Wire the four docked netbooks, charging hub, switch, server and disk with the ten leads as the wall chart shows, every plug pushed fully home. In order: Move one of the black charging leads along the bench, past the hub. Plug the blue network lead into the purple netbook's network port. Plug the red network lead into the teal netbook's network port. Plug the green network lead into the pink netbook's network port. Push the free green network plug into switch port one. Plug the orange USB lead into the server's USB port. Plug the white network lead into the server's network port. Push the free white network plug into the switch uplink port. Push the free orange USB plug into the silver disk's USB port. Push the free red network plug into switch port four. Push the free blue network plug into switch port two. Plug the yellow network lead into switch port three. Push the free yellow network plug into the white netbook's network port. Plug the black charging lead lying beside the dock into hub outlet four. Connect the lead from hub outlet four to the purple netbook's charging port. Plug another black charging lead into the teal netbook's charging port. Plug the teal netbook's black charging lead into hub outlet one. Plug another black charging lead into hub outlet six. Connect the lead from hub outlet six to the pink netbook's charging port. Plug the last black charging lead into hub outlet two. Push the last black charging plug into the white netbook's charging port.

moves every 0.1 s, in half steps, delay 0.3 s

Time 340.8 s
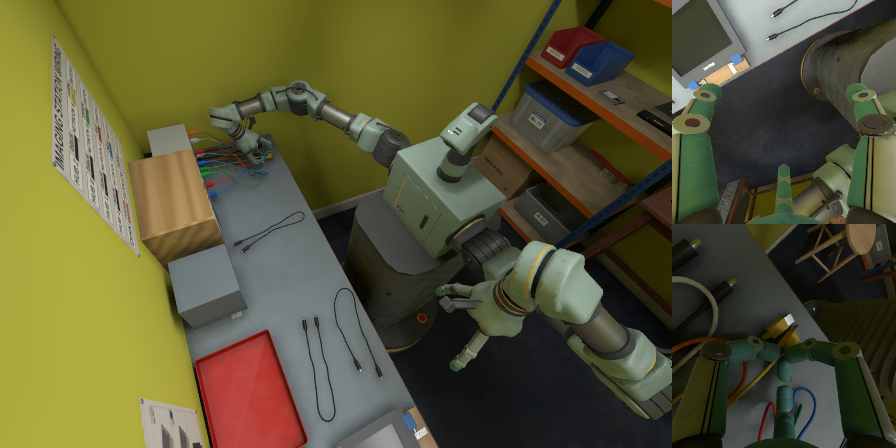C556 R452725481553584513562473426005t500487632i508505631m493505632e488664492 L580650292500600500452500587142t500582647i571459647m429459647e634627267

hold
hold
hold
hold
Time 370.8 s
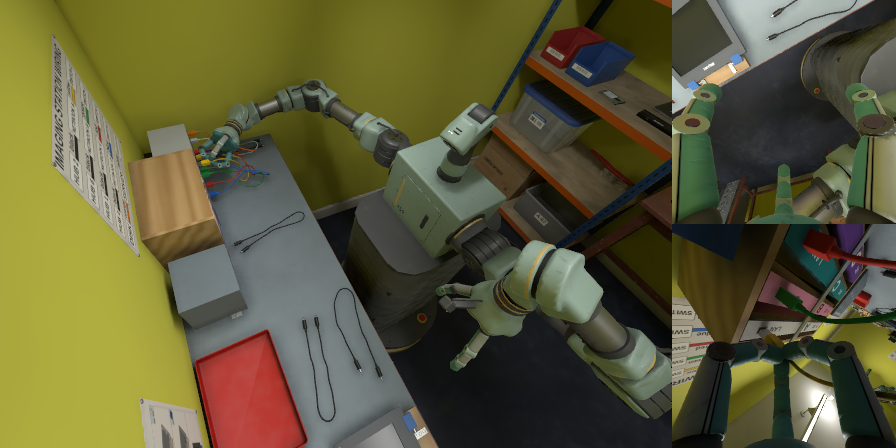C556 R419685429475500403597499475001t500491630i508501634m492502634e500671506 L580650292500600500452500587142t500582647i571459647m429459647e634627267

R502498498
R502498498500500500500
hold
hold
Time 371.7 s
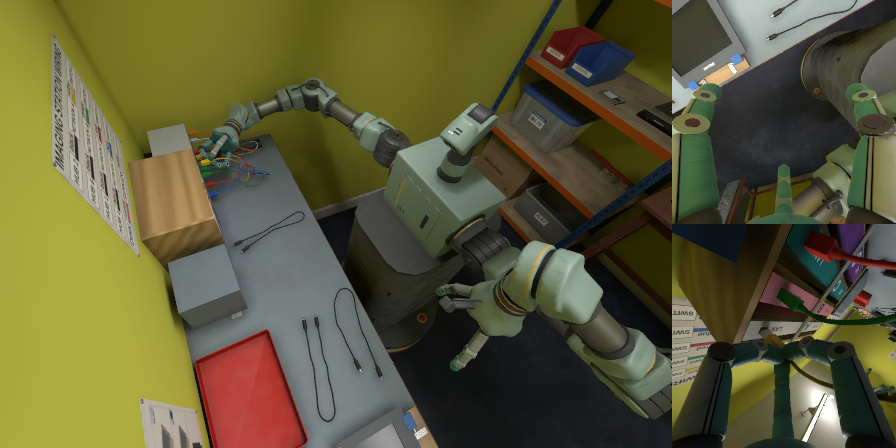C556 R419684429475500403597499475001t500492630i508502634m492502634e500670506 L580650292500600500452500587142t500582647i571459647m429459647e634628267

R504498498
R508498499
R508498501498504500500m517493487
R508500501498506498500t500505497i485494489m515494489
R506498502498508498500t500503498i487495491m513495491
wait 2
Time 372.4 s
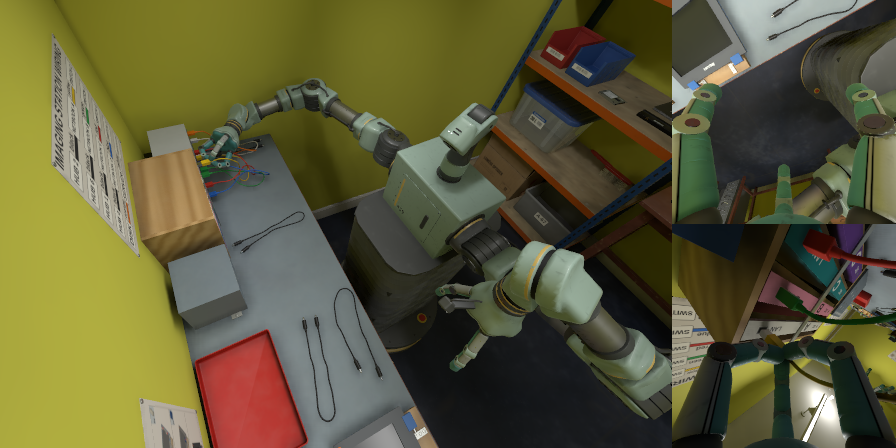C556 R419684429475500403597499475001t500492630i508502634m492502634e500670507 L580650292500600500452500587142t500582647i571459647m429459647e634628267

hold
hold
hold
hold
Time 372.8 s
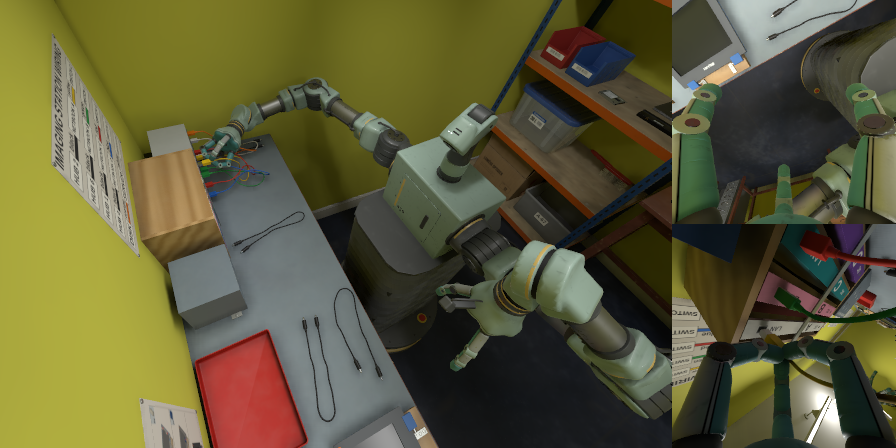C556 R420685429471499404596498471001t500491631i508501634m492502634e502670508 L580650292500600500452500587142t500582647i571459647m429459647e634628267

hold
R502498500500498500500
R502498502500496502500
hold
R500498500500496502500
hold
R500496498
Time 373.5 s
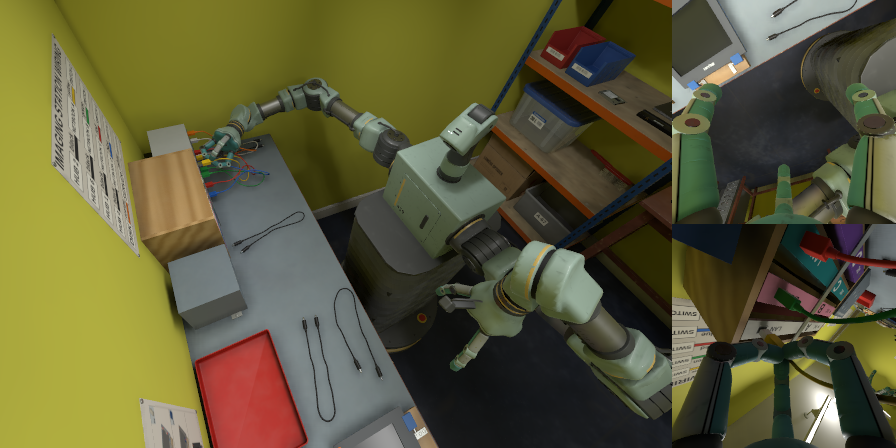C556 R420685430472499404596498472001t500491631i508501634m492502634e502670508 L580650292500600500452500587142t500582647i571459647m429459647e634628267

R500496498
R500496498
R498496498
R498496498
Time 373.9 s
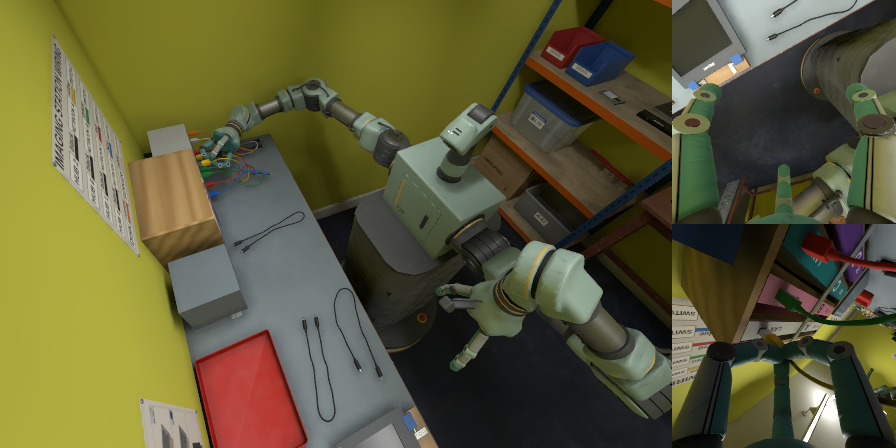C556 R419685430474499404596499474001t500491631i508501634m492502634e501670507 L580650292500600500452500587142t500582647i571459647m429459647e634628267

R496496498
R496496496
R496496496
R494496494t500505497i485495489m514495489
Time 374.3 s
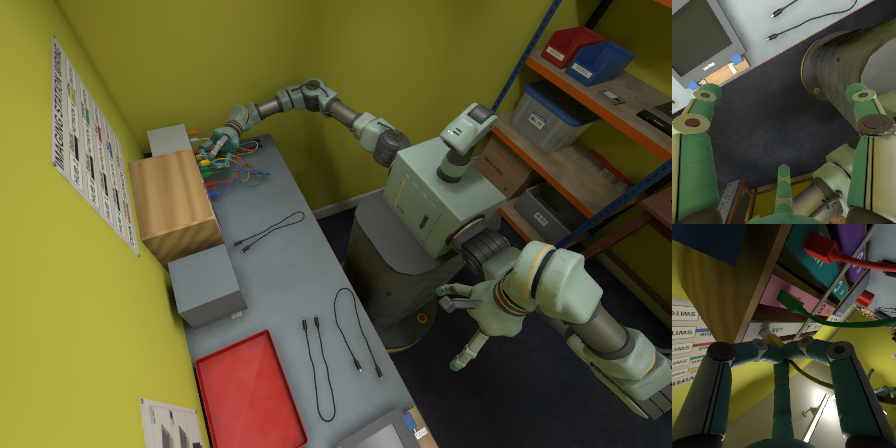C556 R419685429474499404596498474001t500491631i508501634m492502634e500670506 L580650292500600500452500587142t500582647i571459647m429459647e634628267

Rt500506496i484494488m516494488
Ri483493487m517493487
Rt500506496
hold
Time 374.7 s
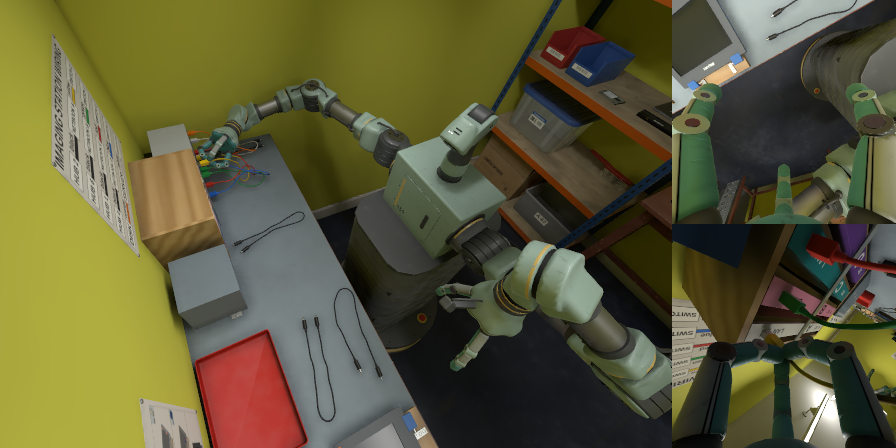C556 R418685429474499404596498474001t500492631i508502634m492502634e499670506 L580650292500600500452500587142t500582647i571459647m429459647e634628267

hold
R498496498
R494494496500502502500
R490494495
R488494493
R486494493t500506496
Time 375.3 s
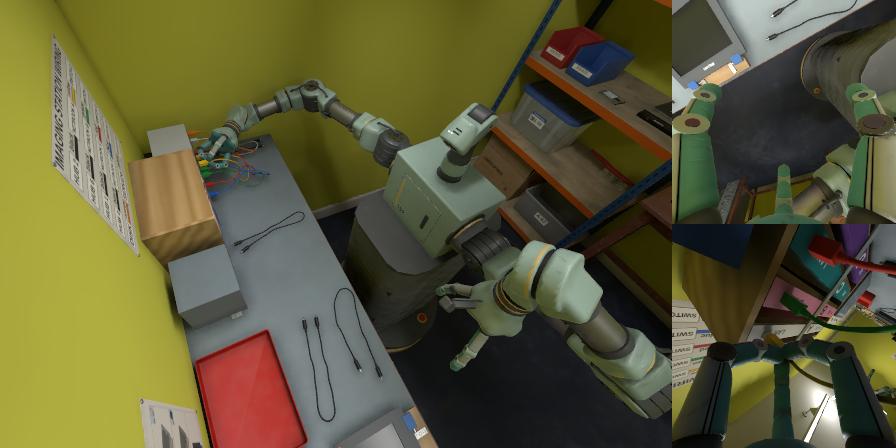C556 R418685429474499404596498474001t500492631i508502634m492502634e499670505 L580650292500600500452500587142t500582647i571459647m429459647e634628267

R485494491
R483496489
R483496487
R485494489t500506496
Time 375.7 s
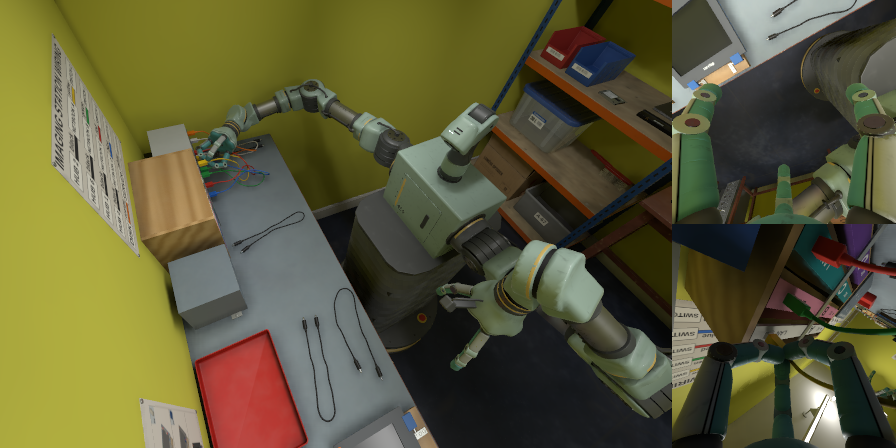C556 R417685429473499404596499473001t500492631i508502634m492502634e498670505 L580650293500600500452500588142t500582647i571459647m429459647e634628267

Ri482491486
hold
hold
R496494494
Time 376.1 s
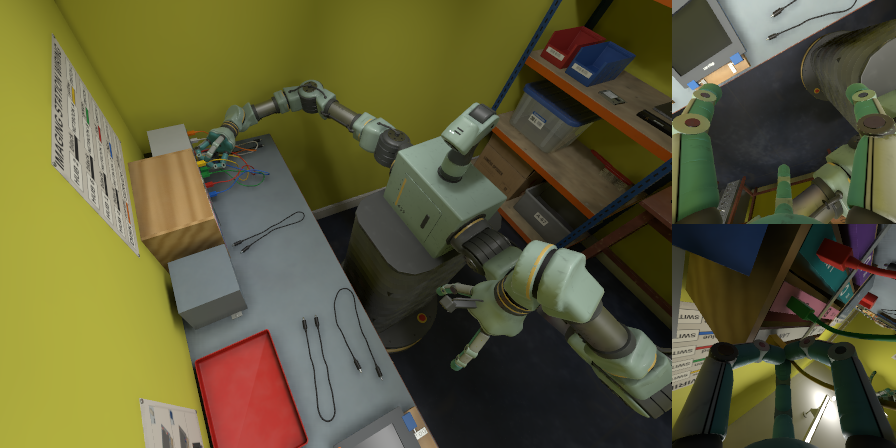C556 R416685428473499404596499473000t500493630i509504635m492504635e497670503 L581650293500600500452500588142t500582647i571459647m429459647e634628267

R504494498t500501498i488493490m512494490
Rt500494500i498500495m502500495
R504494498t500490502i505504498m494504498
R507492509508502505500t500490503i507505499m493505499
R515488519518506507500t500490504i507505500m493505500
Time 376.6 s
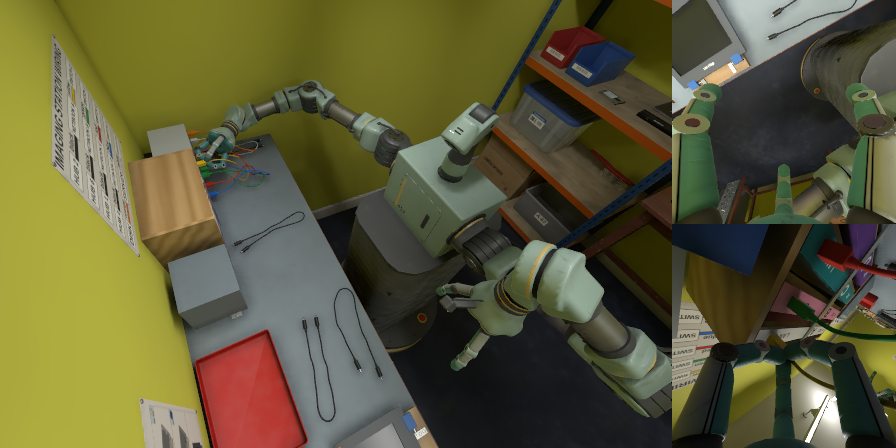C556 R415685428473499404596499473000t500494631i508504635m492504634e497670503 L580650292500600500452500587142t500582647i571459647m429459647e634628267

R518486527527510512500i503502501m497502501
R518486529531512514500t500498501i501501500
R516486527531510514500t500501500
R514488525529510512500t500502500i499500500
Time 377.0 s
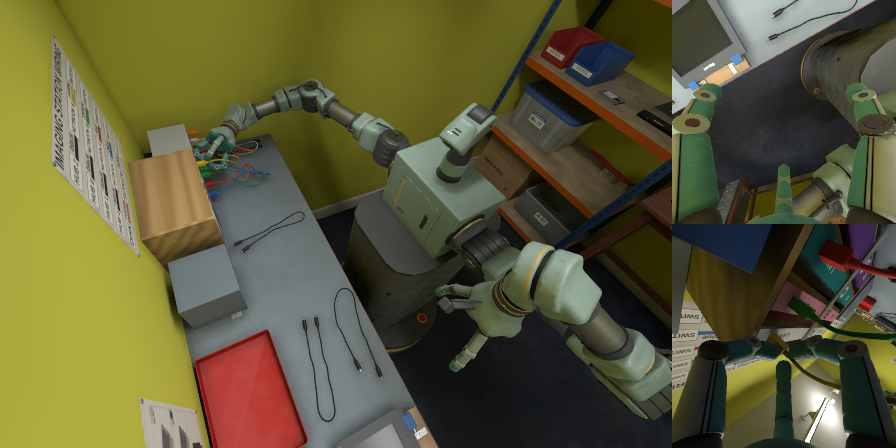C556 R416684429472502404596501472017t500483632i514508632m486508632e499670505 L580650292500600500451500587142t500582647i571459647m429459647e634628267

R512488523523508510500
R513484519520506507500
R525458510522498506500
R538432501528490504500
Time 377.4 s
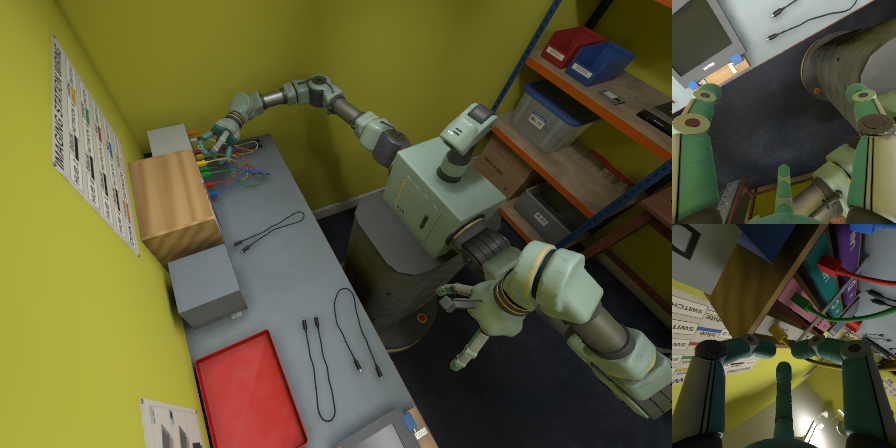C556 R418683434465516407594514467019t500482633i515509632m485509633e505668511 L580650292500600500452500587142t500582647i571459647m429459647e634628267

R552424476534482502500
R558438452540480503500
R557462430542480505500
R552482422543480509500
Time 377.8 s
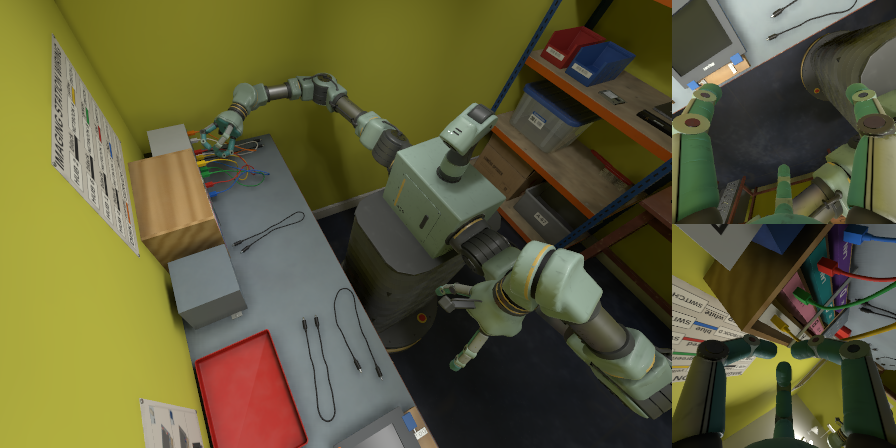C556 R421678436465526410593521470019t500483633i515509633m485509633e508667513 L580650292500600500452500587142t500582647i571459647m429459647e634628267

R548498419541478511500
R544512421541478513500e465454461
R542522425541478513500
R537530426541478515500
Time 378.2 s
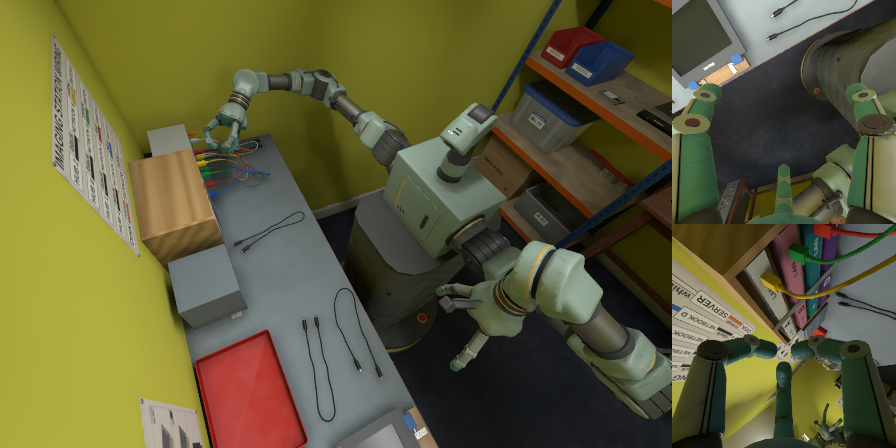C556 R430671427474545415595528486019t500483633i515509633m485509633e505663511 L580650292500600500452500587142t500582647i571459647m429459647e634628267

R535536430539478517500
R533542434539478521500
R531548438536478523500
R529552438536478523500
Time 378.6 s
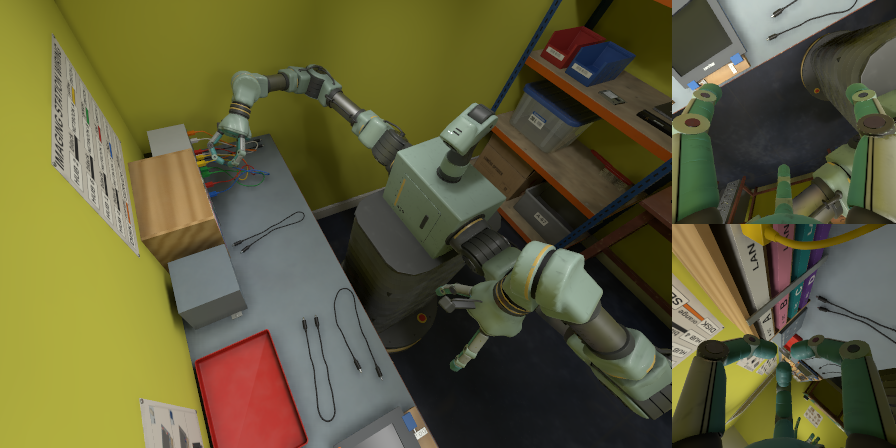C556 R436674416479560423593536503019t500483633i515509633m485509633e500656505 L580650292500600500452500587142t500582647i571459647m429459647e634628267

R529556438534478525500
R529558438534478527500
R529560438532478528500
R531562436530478530500e467470433
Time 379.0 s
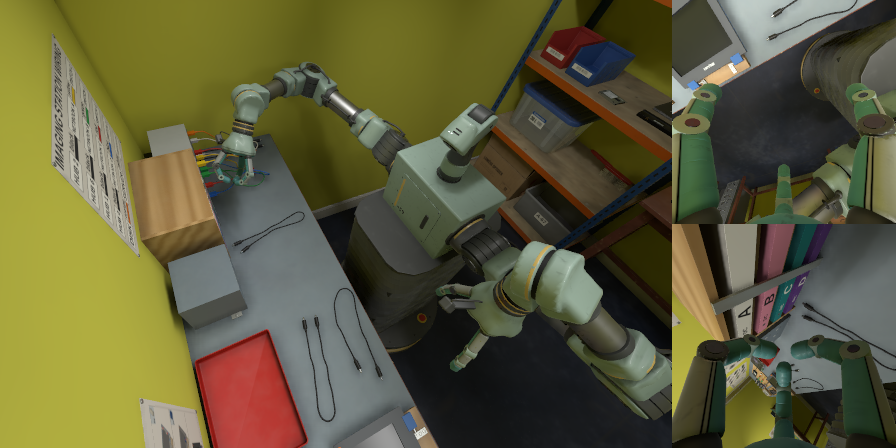C556 R441682405481574435587543522019t500483633i515509633m485509633e495650497 L580650292500600500452500587142t500582647i571459647m429459647e634628267

R531566434528478530500
R531568434526478530500
R529570438522480528500
R524568446518484525500
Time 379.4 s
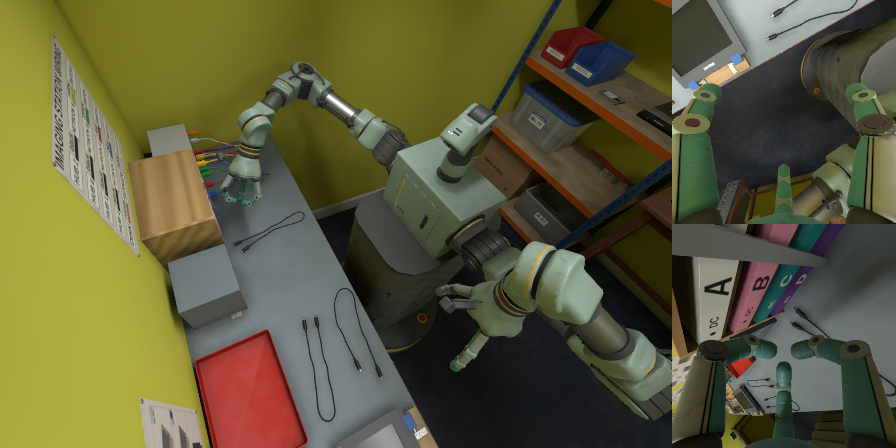C556 R446694394475582449575550544019t500483633i514509633m485509633e489646488 L580650292500600500452500587142t500582647i571459647m429459647e634628267

R519562459513488519500
R512554471507492513500
R505544482
R501538492
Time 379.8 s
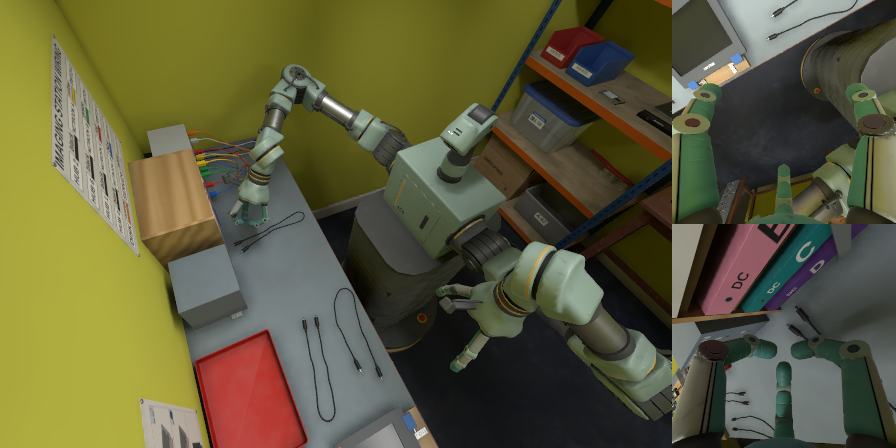C556 R450706384467584457561553559019t500483633i514509633m485509633e484643477 L580650292500600500452500587142t500582647i571459647m429459647e634628267

R500524498
hold
hold
hold
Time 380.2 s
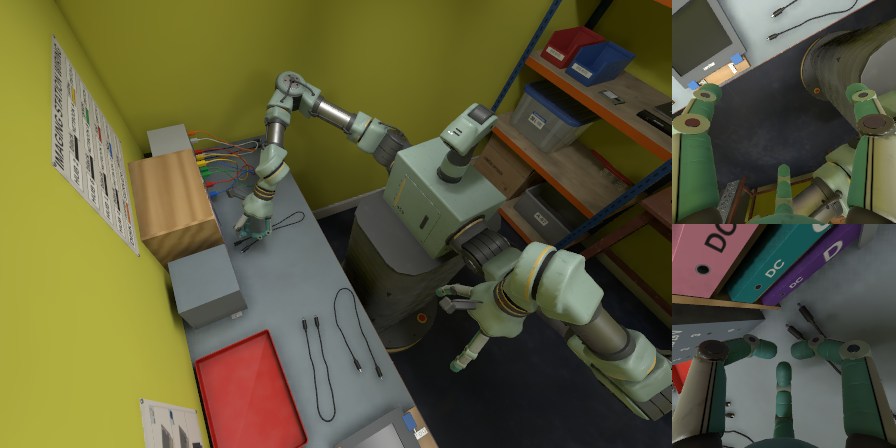C556 R451714380464584459556554563019t500483633i514509633m485509633e481646471 L580650292500600500452500587142t500582647i571459647m429459647e634628267

hold
hold
R500498502
hold
R498498502
R500498502
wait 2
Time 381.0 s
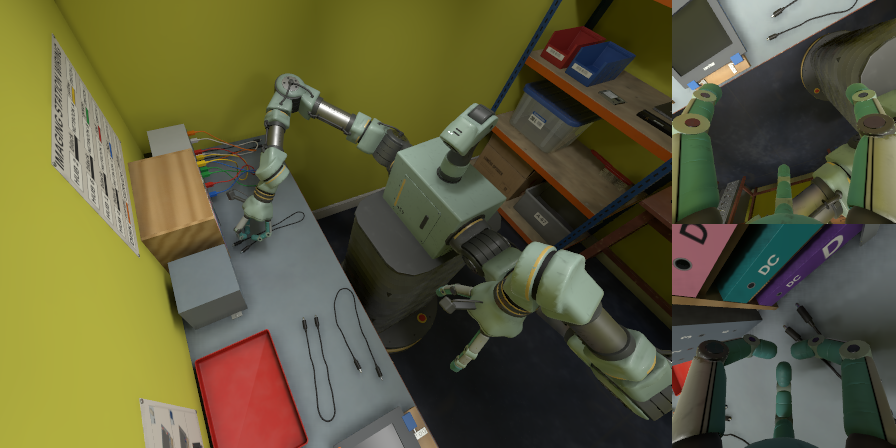C556 R451716380464584459556554563019t500483633i514509633m485509633e480647471 L580650292500600500452500587142t500582647i571459647m429459647e634628267

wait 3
R498526500500500502500e493510485
R494552498
R492570495500502502500
R492568495
R496556498
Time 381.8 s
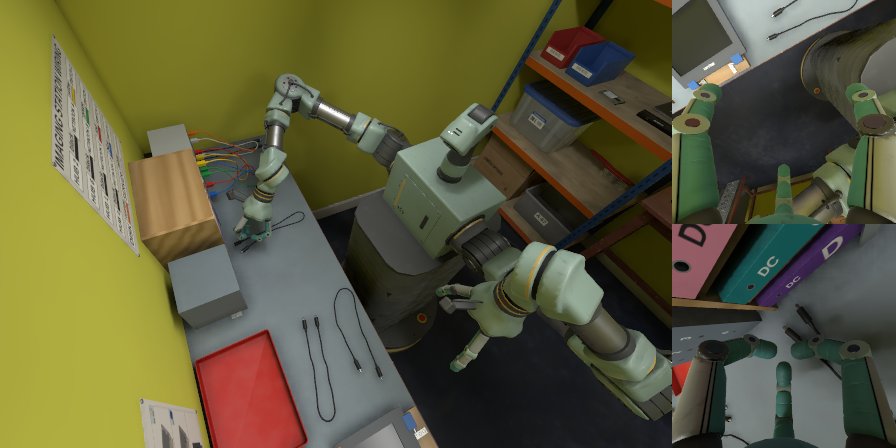C556 R450716380464584459556555563019t500483633i514509633m485509633e480647471 L580650292500600500452500587142t500582647i571459647m429459647e634628267

R500540500
R502522502
R502510502
Rt500504500i497499501m504498500
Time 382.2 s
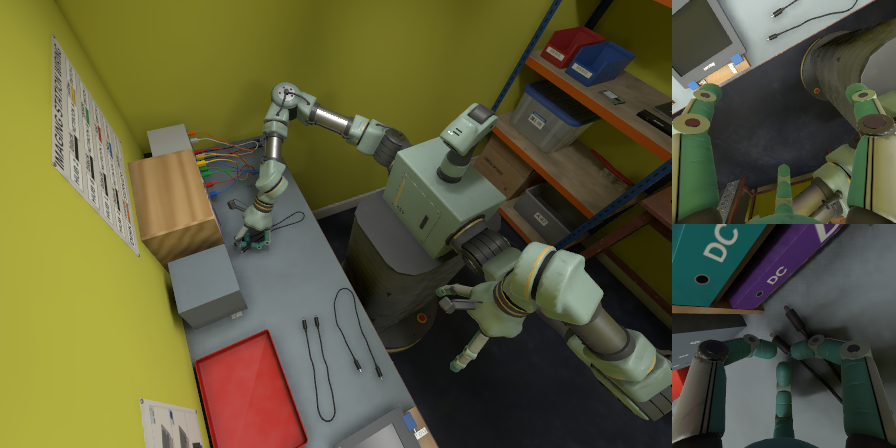C556 R449727379463584459556555562019t500483633i514509633m485509633e478653468 L580650292500600500452500587142t500582647i571459647m429459647e634628266

Rt500505500i496499501m505499500
Rt500505500m505499500
Rt500500499i495498500m505498500
Ri499500500m502499500
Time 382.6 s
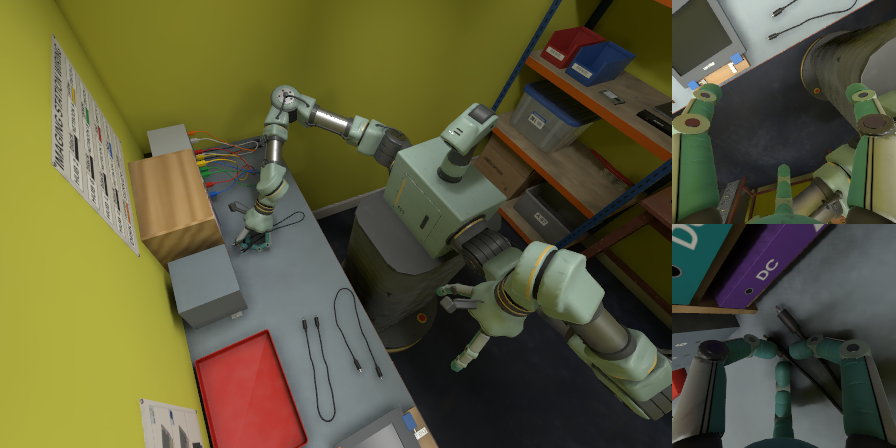C556 R449730379463583459556555562017t500484633i514507632m485507633e478655468 L581650292500600500452500587142t500582647i571459647m429459647e634628266

Rt500503499i496498498m503499498
Rt500505498i494498496m504498496
hold
R502502500
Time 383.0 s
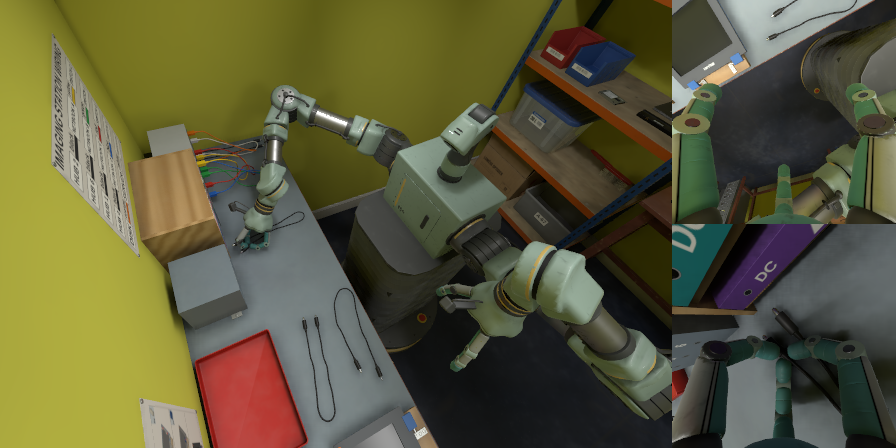C556 R449730379463583459556555562011t500486633i512506633m489505633e478655468 L580650292500600500452500587142t500582647i571459647m429459647e634628266

R502500500
R502496500
R502494500
R502488500
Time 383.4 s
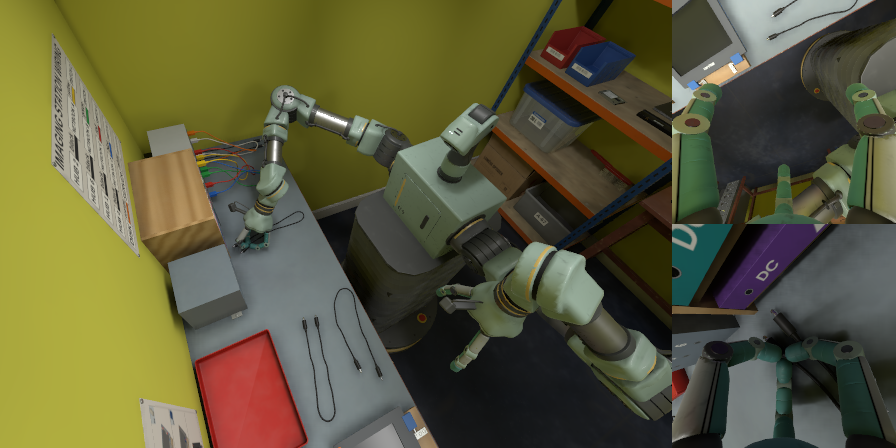C556 R449730379463583459556555562006t500489630i510505631m491506632e478655468 L580650292500600500452500587142t500582647i571459647m429459647e634628266

R502482500
R502474502
R502466502m504498498e504478496
R502460502
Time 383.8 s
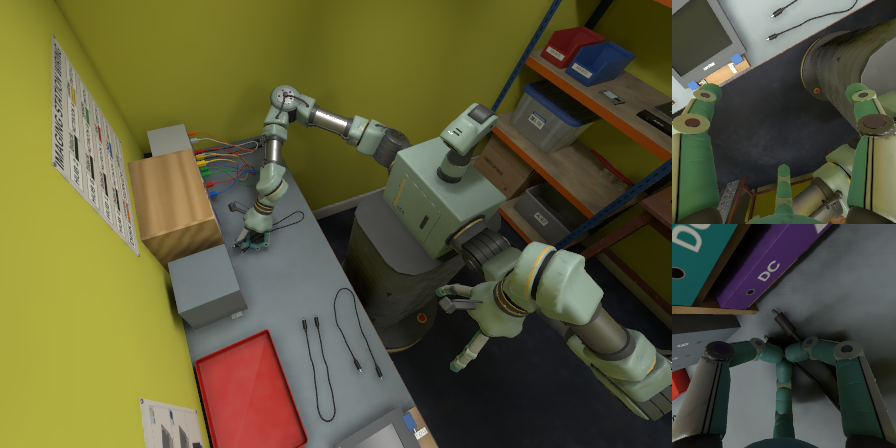C556 R449730379463583459556555562006t500490630i510505631m490505632e478655468 L580650292500600500452500587142t500582647i571459647m429459647e634628267

R502460502
R502464502t500501500m504499498
R500474502i497499499
hold
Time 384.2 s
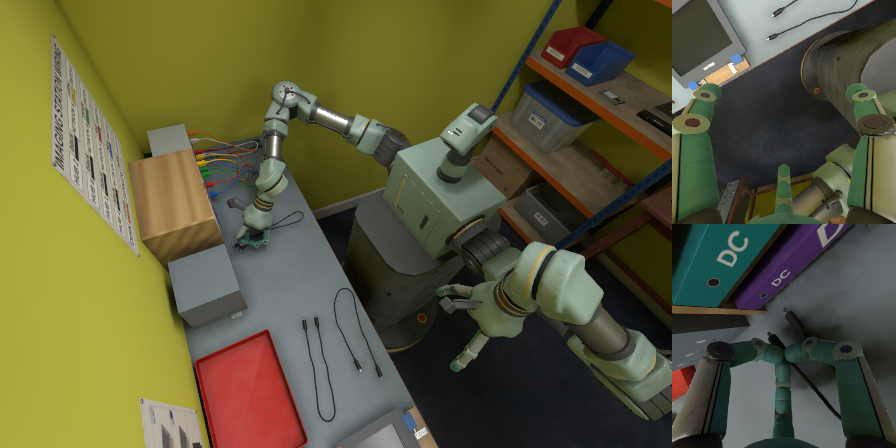C556 R449725379463583459556555562004t500490630i509505631m491504631e478652469 L580650292500600500452500587142t500582647i571459647m429459647e634628267

Rt500500501i498500500m502500499
hold
R502496500m503500499
Ri497499499m503499499
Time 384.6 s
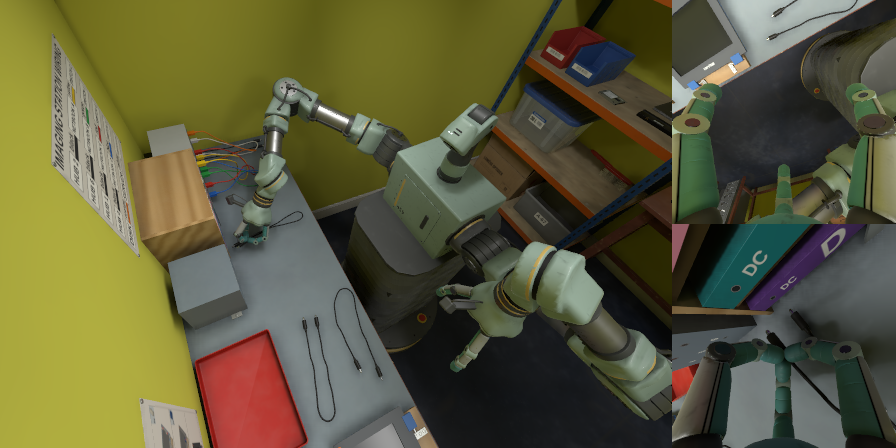C556 R449721379463583459556555562003t500491630i509504631m492504631e479649469 L580650292500600500452500587142t500582647i571459647m429459647e634628267

hold
R502492500
R504468498500504500500t500501500i496499498m504499498
R511442489498508502500
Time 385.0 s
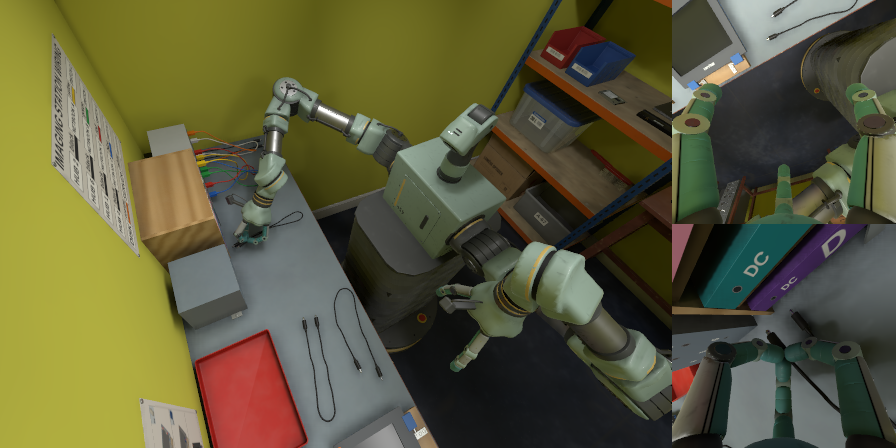C556 R449721379463583459556555562003t500491631i509504632m492504632e479649469 L580650292500600500452500587142t500582647i571459647m429459647e634628267

R531434462496514504500t500502499
R551444431496518506500t500502499i495498497m506498497e491458423
R569468405493522508500t500503498i494497496m507497496e486460383
R576490391493526510500i493497496
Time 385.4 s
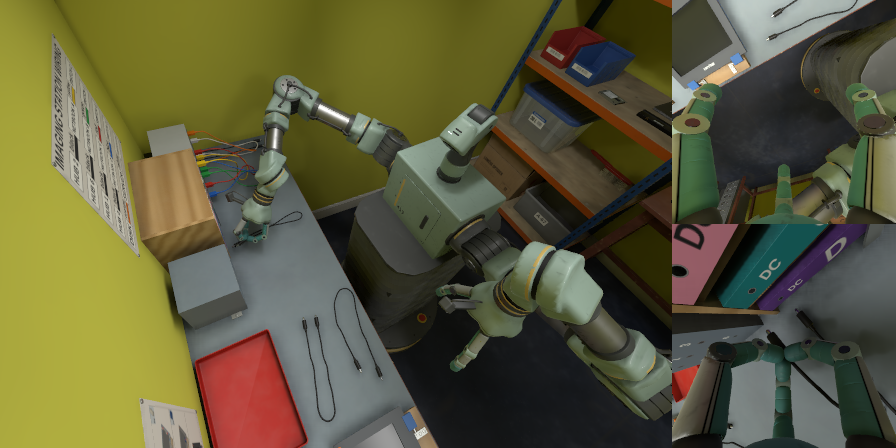C556 R449716378462583460557556560003t500491631i509504632m492504632e480647469 L580650292500600500452500587142t500582647i571459647m429459647e634628267

R578506387491526509500m507497495
R576514389491524509500
R564520394493522508500t500503499
R545526403493518508500e510512356
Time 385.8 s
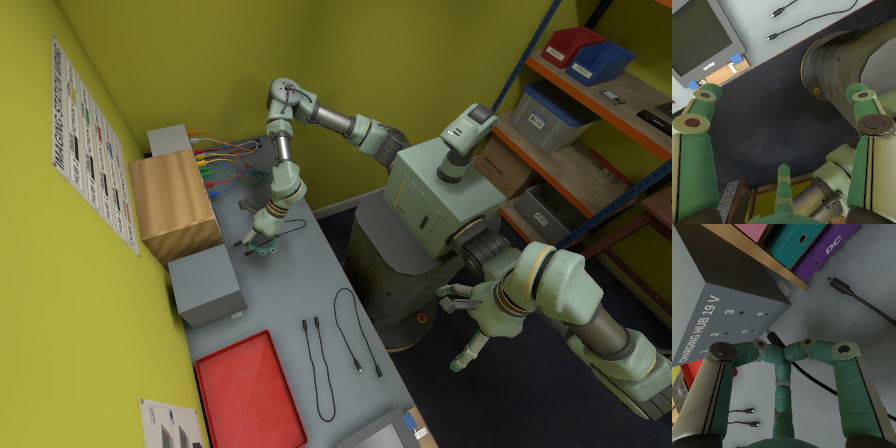C556 R460711363453580463562560551002t500492631i509504632m492503633e478640454 L580650292500600500452500587142t500582647i571459647m429459647e634628267

R518534421496512506500
R494536441496508504500
R481532463498504502500
R476524478
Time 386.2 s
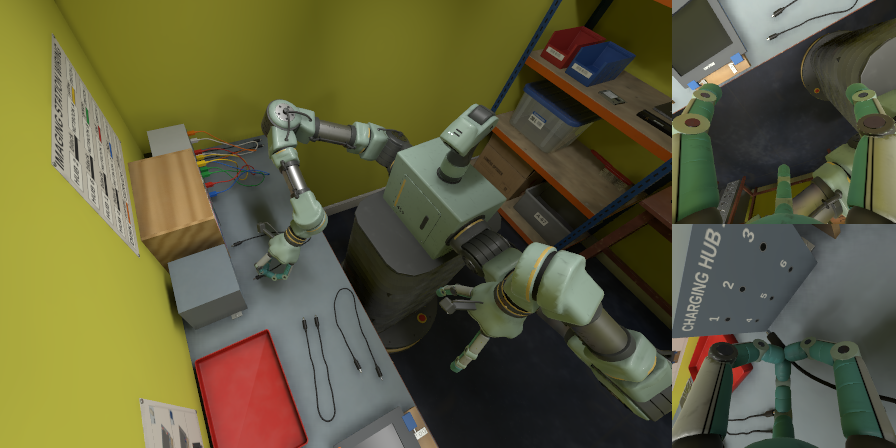C556 R469714345445577466564564541001t500493631i509504633m492503633e478641428 L580650292500600500452500587142t500582647i571459647m429459647e634628267

R483514491
Rt500503498i492497494m508497494
hold
R500498502t500504498
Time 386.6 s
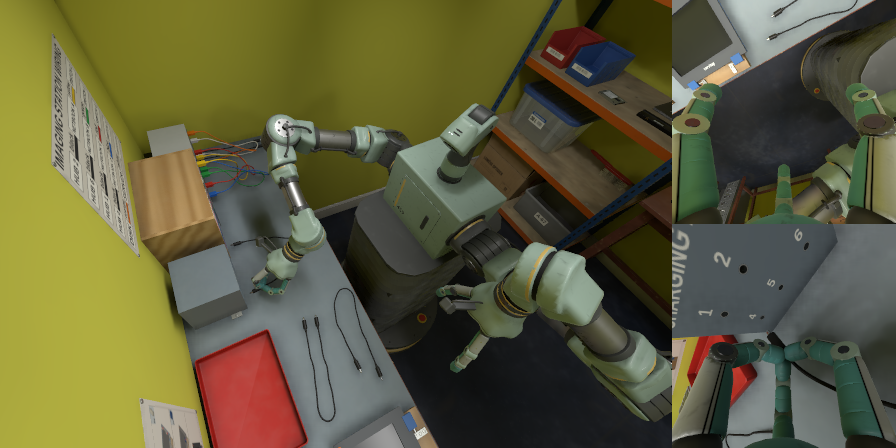C556 R466720338444576467565565539001t500493631i509504633m492503633e478645419 L580650292500600500452500587142t500582647i571459647m429459647e634627267

hold
hold
hold
hold
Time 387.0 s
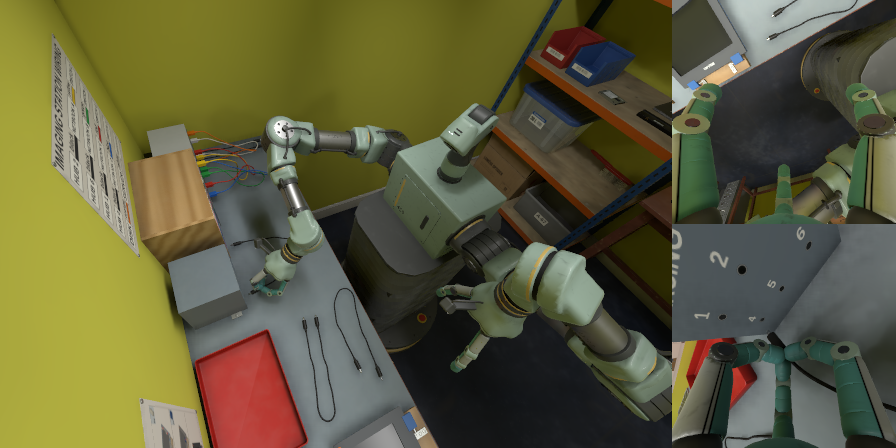C556 R465720338444575466565566539001t500493631i509504633m492503633e478646418 L580650292500600500452500587142t500582647i571459647m429459647e634628267

hold
R500496504498500502500
R496496506496502506500
R491496507493504508500
R489496507493504510500
R488494505493504510500
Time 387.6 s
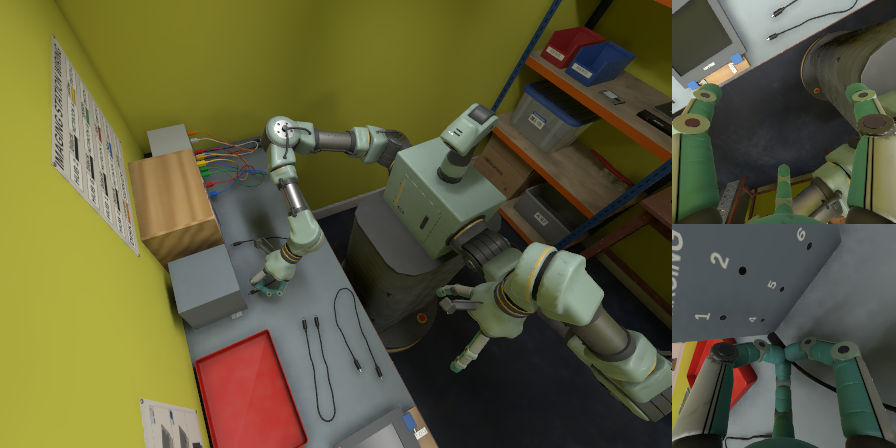C556 R465720338444575466564566539001t500493631i509504633m492504633e478646419 L580650292500600500452500587142t500582647i571459647m429459647e634628267

R488494503
R490496499498502506500
R492500497
R496502496
